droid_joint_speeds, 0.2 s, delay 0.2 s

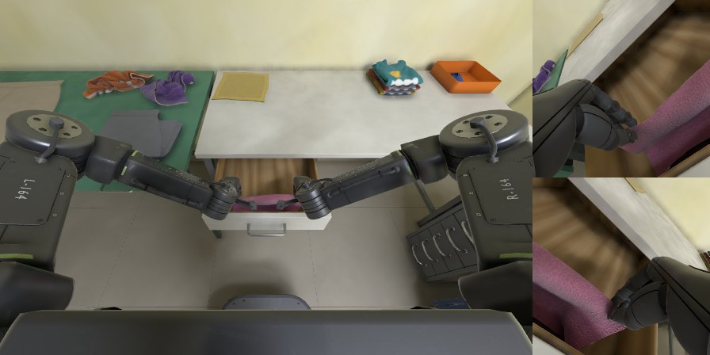R joints 88 30 -131 117 20 -68 119, 467 -103 755, 9 -1 -100, 100 -1 9, 2, tips 12 30 105, 16 44 106, 2 43 106, -11 38 102, -23 39 92. L joints 88 30 -131 117 19 -68 119, 466 99 755, 10 0 -100, -100 0 -10, 1, tips 15 -29 106, 23 -41 105, 3 -44 106, -10 -39 103, -23 -40 92. Torso joints 671. Base. Head 0 54. Camera 127 0 1331, 58 0 -81, 0 -100 0

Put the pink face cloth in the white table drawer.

[-0.12, -0.03, 0.13, -0.32, 0.10, 0.21, -0.20, 1.00, 0.000, 0.000, 0.000, 0.000, 0.000, 0.000, 0.000, 0.000, 0.000, 0.000, 0.000, 0.000, 0.000, 0.000, 0.000, -0.20, 0.01, 0.19, -0.32, -0.01, 0.16, -0.22, 1.00, 0.000, 0.000, 0.000, 0.000, 0.000, 0.000, 0.000, 0.000, 0.000, 0.000, 0.000, 0.000, 0.000, 0.000, 0.000, -0.004, 0.000, 0.000, 0.00, 0.00, 0.00]
